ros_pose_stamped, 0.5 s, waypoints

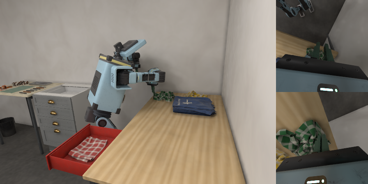R 484 78 911, 10 7 -99, -58 81 0, 2. L 361 224 1084, 1 0 -100, 56 83 0, 15. Base. Camera -365 -1518 1448, 37 88 -29, 92 -40 -5
right_pose: {position: {x: 0.4838, y: 0.0784, z: 0.9109}, orientation: {x: -0.306, y: 0.950, z: 0.017, w: 0.060}}
right_gripper: {position: 0.0023}
left_pose: {position: {x: 0.3612, y: 0.2237, z: 1.0844}, orientation: {x: 0.295, y: 0.955, z: -0.001, w: 0.003}}
left_gripper: {position: 0.0150}
base: {forward: 0.0000, left: 0.0000, turn_left: 0.000}

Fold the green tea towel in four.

right_pose: {position: {x: 0.4820, y: 0.0568, z: 0.9850}, orientation: {x: -0.369, y: 0.928, z: 0.000, w: 0.052}}
right_gripper: {position: 0.0000}
left_pose: {position: {x: 0.3613, y: 0.2240, z: 1.0846}, orientation: {x: 0.295, y: 0.955, z: -0.001, w: 0.003}}
base: {forward: 0.0000, left: -0.0001, turn_left: 0.000}
